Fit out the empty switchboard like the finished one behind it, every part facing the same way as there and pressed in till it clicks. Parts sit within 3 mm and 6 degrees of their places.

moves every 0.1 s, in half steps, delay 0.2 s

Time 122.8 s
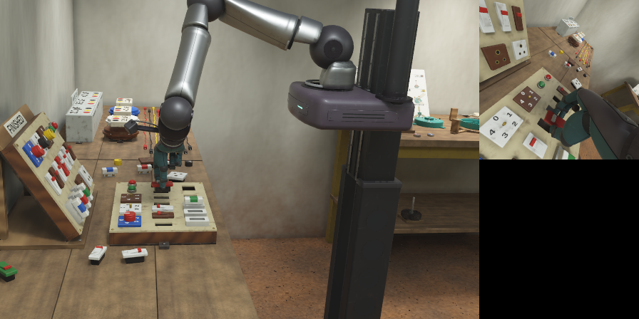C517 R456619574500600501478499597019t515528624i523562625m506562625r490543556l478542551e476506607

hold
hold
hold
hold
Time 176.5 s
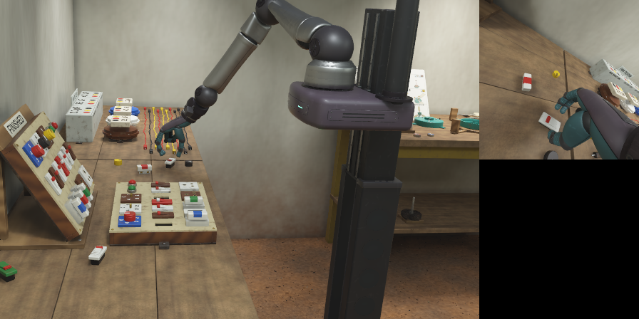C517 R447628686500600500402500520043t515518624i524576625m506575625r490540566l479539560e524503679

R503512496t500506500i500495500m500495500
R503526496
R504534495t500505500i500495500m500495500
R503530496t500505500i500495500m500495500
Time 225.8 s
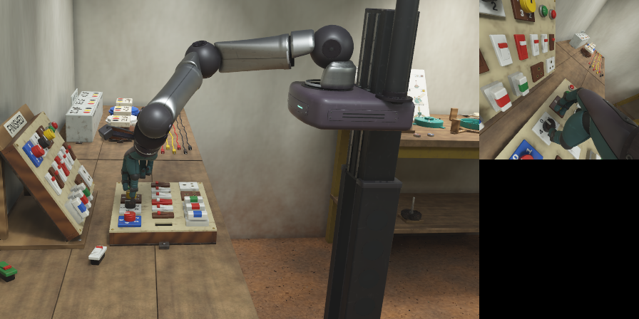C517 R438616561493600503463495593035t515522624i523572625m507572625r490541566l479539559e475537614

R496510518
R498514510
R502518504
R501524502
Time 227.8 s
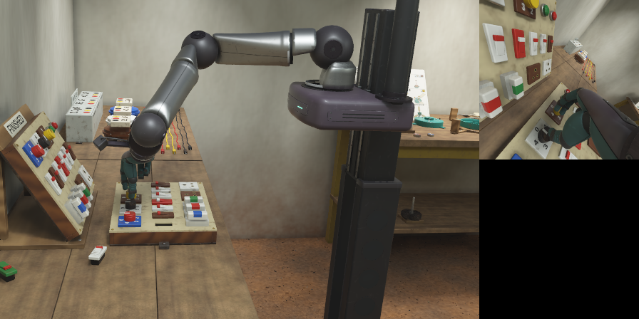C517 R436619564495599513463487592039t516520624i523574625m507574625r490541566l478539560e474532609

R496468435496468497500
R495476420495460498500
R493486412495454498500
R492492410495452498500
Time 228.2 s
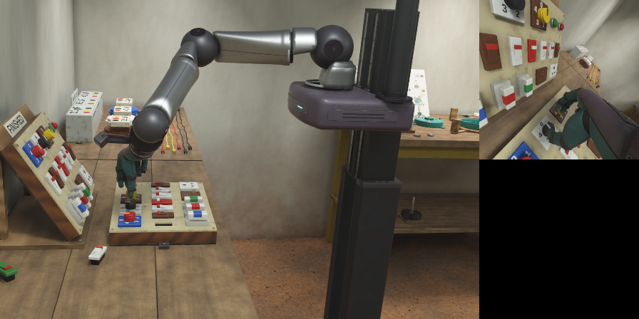C517 R436615555495599510450488586042t515518624i523576625m507575625r490541566l478539560e474530605

R492496410495452496500
R492498410495452496500
R492498410495452496500e503498467
R492498410495450496500e503504467
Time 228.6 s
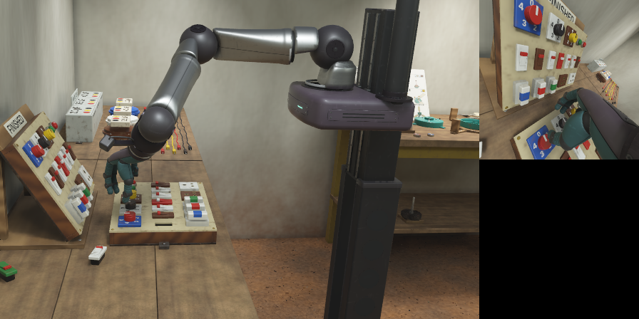C517 R434614540494600506429492570042t515518624i523576625m507575625r490541566l478539560e474528598

R492502410495450496500
R492506410495450496500
R491514412495452496500
R493524416495452496500
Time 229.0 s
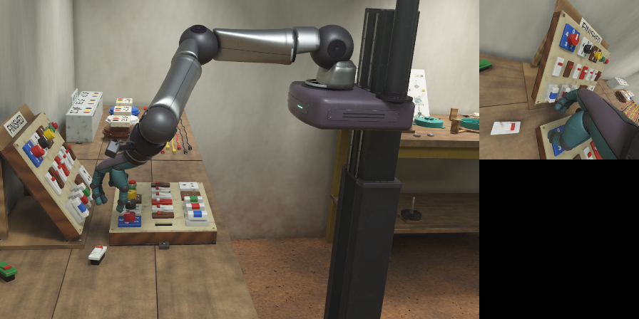C517 R432614525496600503412495547042t515518624i523576625m507575625r490541566l478539560e475528592

R493540425497452495500
R495554437497452495500
R496560457497458495500
R497556477498466496500
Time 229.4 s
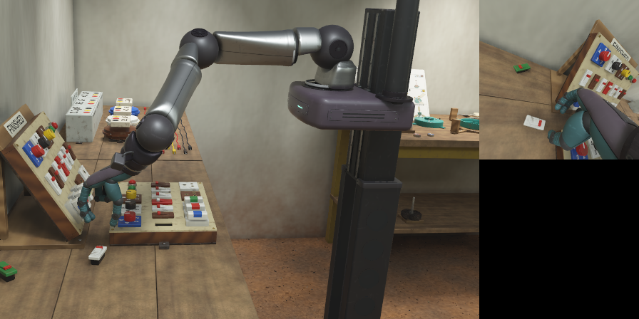C517 R431621510499600501402499519042t515518624i523576625m507575625r490541566l478539560e476531586

R500538491499478498500
hold
hold
hold
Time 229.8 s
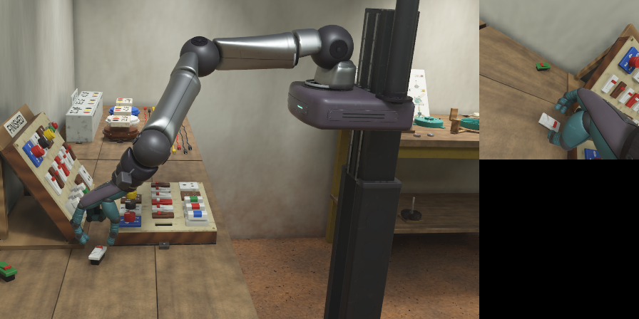C517 R430628508501600501400501507042t515518624i523576625m507575625r490541566l478539560e476535586

hold
R502514504498500501500t500506500i500495500m500495500e502518504
R503530505
R503538505t500505500i500495500m500495500
R502530504t500504500i500495500m500496500
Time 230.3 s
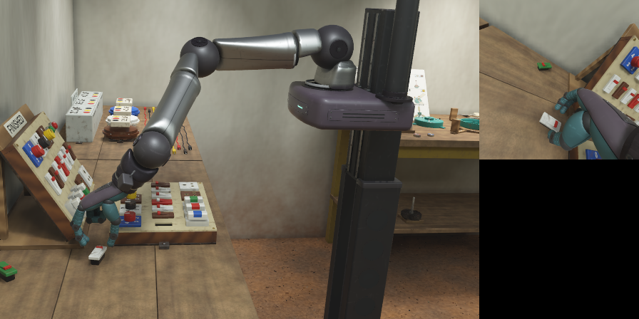C517 R430629508500600500400500506037t515521624i523573625m507573625r490541566l478539560e476537586

R503518501t500504500i500496500m500496500
R501506502t500504500i500495500m500496500
Rt500504500i500495500m500495500
Rt500504500i500495500m500495500
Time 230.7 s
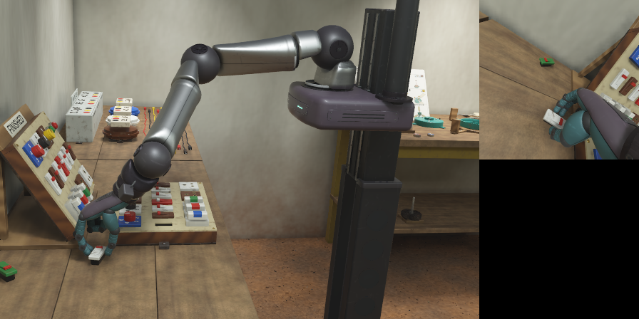C517 R430634508500600500400500506024t515527624i523567625m507567625r490541566l478539560e477539585

Rt500499500i501500500m500495500
Rt500506498i500498499m500498499l501501499
Rt501513496i499495498m499497498r500500497l501501498
R504490503t501519495i499492498m499494497l501500497
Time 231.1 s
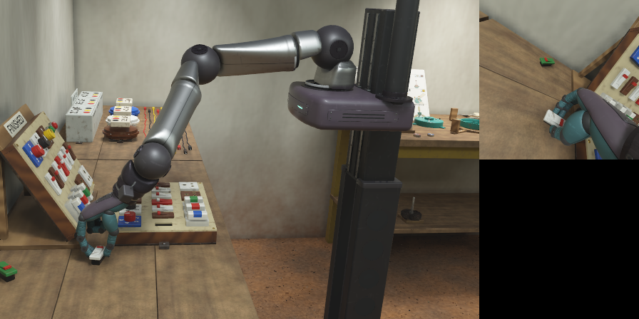C517 R430634508500600500400500506021t516527625i524564625m507563626r490541566l479539560e477539585

R508460507t501517495i499492498r500500497l501500497
R515428517i499491498m500492497r500500497
R535412538498500501500r500500497l500500498
R556418561498498501500r500500497l500500498e484440578
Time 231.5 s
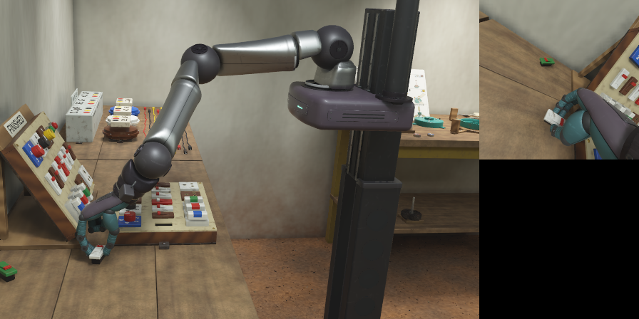C517 R431629509500600500400500506019t515530624i524564625m506564625r490541562l479539556e476536587

R558442565500486500500
R550466553500472500500r500501497l500501498
R535484538502458499500
R529494530502452499500
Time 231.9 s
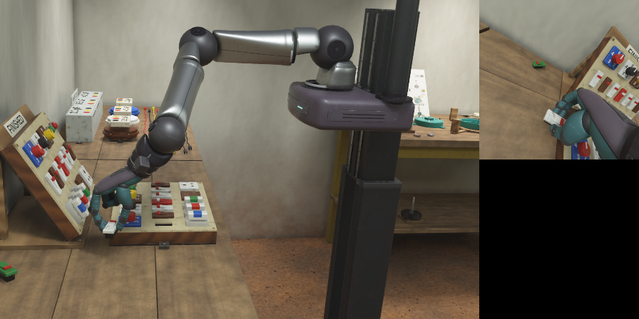C517 R439619517499600499400500503019t515530624i524564626m507564625r490540559l479539554e474527600

R524496526500450500500r499501498l500501498
R524496526499452498500e503480559
R524496526499452498500e505484558
R524496526500452500500
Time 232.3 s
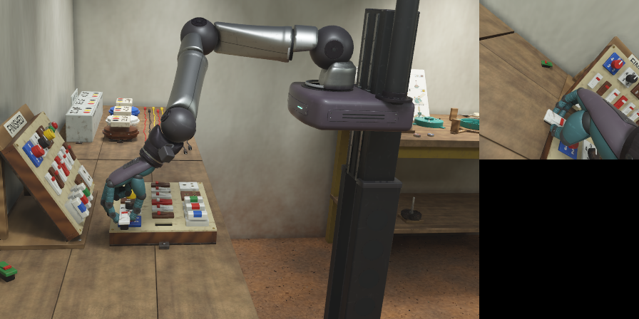C517 R443618522500600500403500477019t515530624i524564626m507564625r490542557l478541552e474522609

R523498527500450500500
R523498524500450500500
R524500526499450498500
R523498524498450501500e509472536
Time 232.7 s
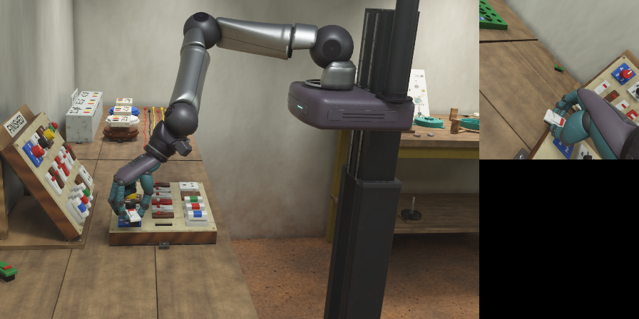C517 R447618526500600500415500448019t515530624i524564626m507564625r490542556l478541551e475519617

R524500526500450500500e509468527
R522498525500450500500
R522500525500452500500
R523500524499452498500
